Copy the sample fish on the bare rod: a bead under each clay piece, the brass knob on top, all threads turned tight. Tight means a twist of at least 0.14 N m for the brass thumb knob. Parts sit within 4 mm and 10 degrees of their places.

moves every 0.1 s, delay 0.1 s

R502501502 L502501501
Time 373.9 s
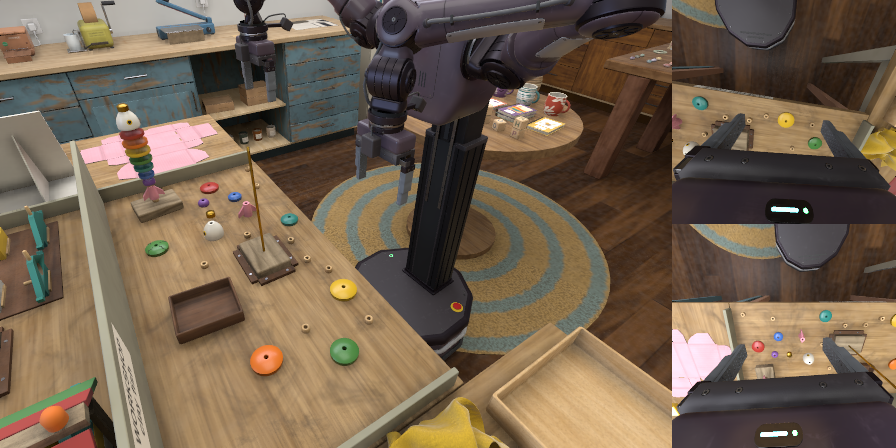C538 R453585489499600500561501421110e475507565 L525605407499600499561499420110e600517394

R502500501 B500500496
B500500485
B500500471
B500500457
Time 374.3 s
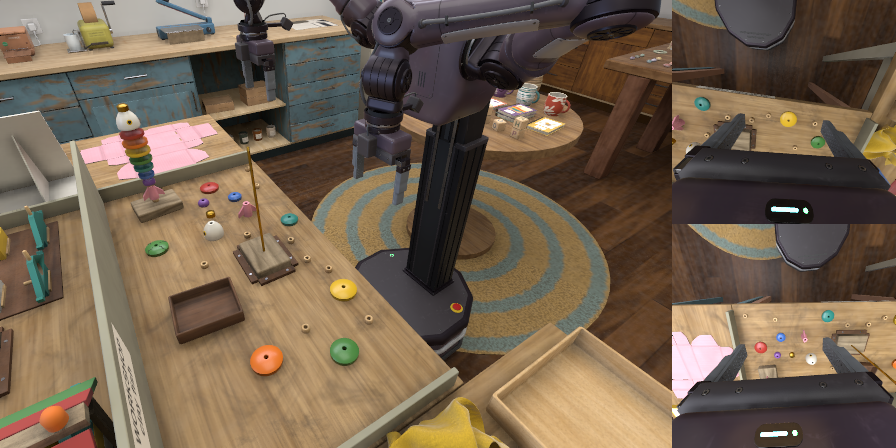C538 R453585492499600501559501419110e476507567 L522605409499600499558500419110e598517393

B500500446
B500500437
B500500431
B499500427
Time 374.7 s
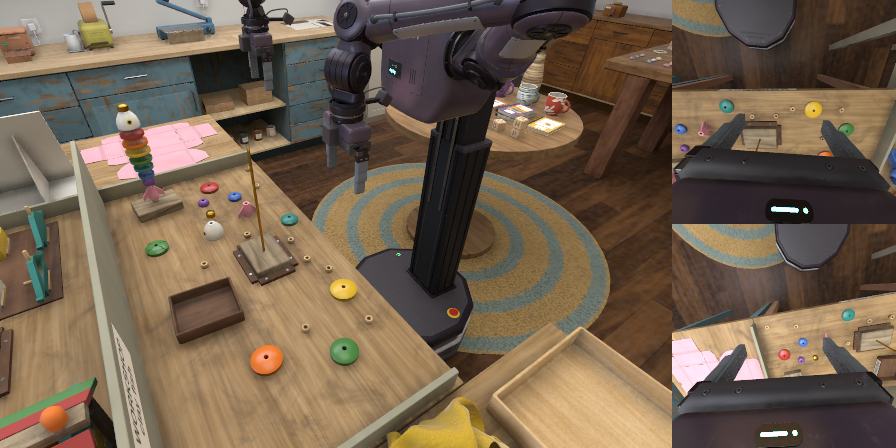C538 R451585514499600501544501410110e485507582 L505605420499600499543500410110e578517392

B499500428
B499499431
B500499438
B500499448
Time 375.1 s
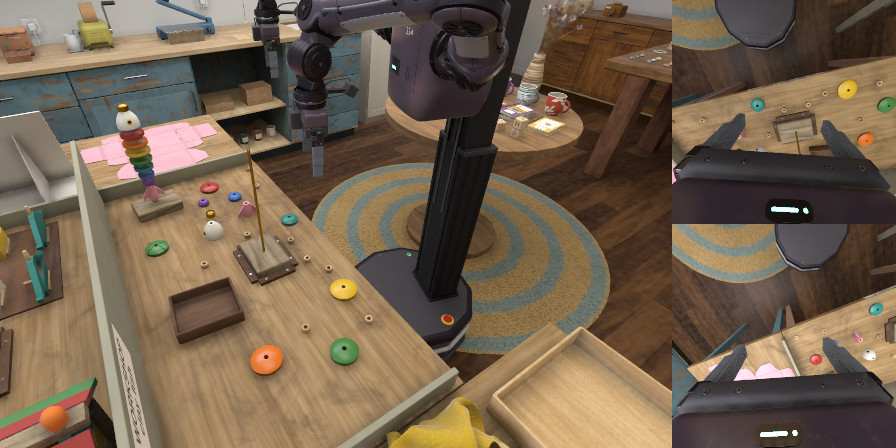C538 R454585542499600501524501403110e501507601 L487605438499600500523500403110e550517396

B500500461
B500500475
B500501489
hold
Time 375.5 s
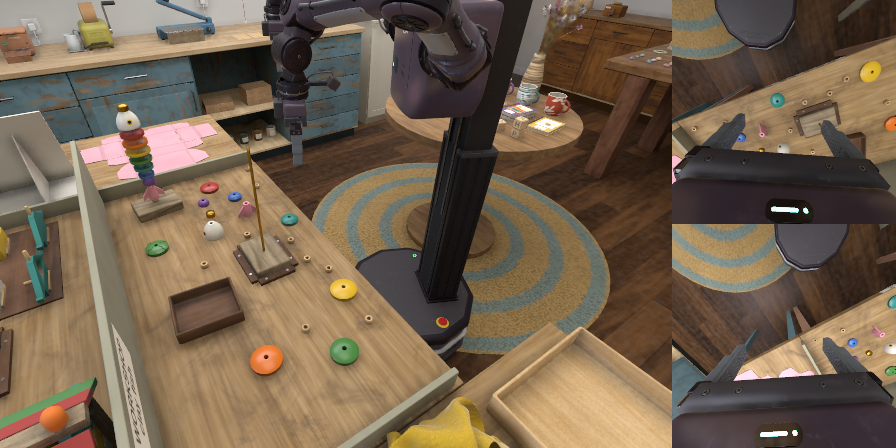C538 R458585555499600501513501401110e513507610 L479605449499600499512500401110e534516402

hold
hold
hold
hold
